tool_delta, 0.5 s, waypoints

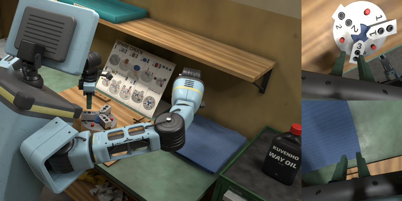R 215 732 1107, 0 100 -1, -68 0 -73, 22. L -189 750 1209, 0 100 -1, 11 -1 -99, 29. Base. Camera 893, 6 50 86, 99 -11 0

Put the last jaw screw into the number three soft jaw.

R499500500 L473299521500500498500 B500500500
